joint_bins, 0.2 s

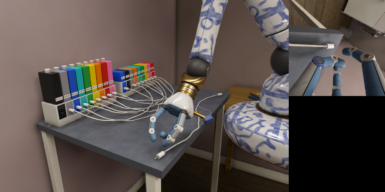R joints -22 27 16 141 -54 -32 9, 313 355 48, 9 72 -69, 8 68 73, 23, tips 0 12 126, 20 12 147, -20 11 147. Torso joints 530. Base. Camera 36 803 352, 57 -76 -31, -81 -59 -4

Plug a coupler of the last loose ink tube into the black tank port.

122 146 121 126 144 117 105 40 128 128 128 128 128 128 128 128 128 128 128 128 128
